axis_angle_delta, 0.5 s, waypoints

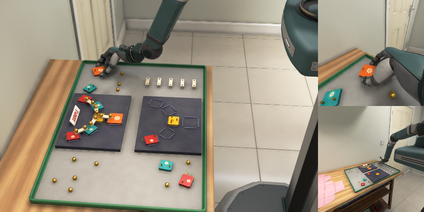R 739 -202 20, 68 32 -66, 43 -90 1, 29, tips 16 16 124, 16 78 126, 6 44 69. Base. Camera 392 1045 945, 8 -75 -66, -100 -10 -1

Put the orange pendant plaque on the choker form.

position: 0.2 0.1 1.1; rotation: -0.44 0.76 0.48 14.2; gripper: 3.2; thumb: -0.1 -0.2 0.0; index: -0.1 0.3 0.0; middle: 0.0 0.0 0.1
base: 0.0 0.0 0.0
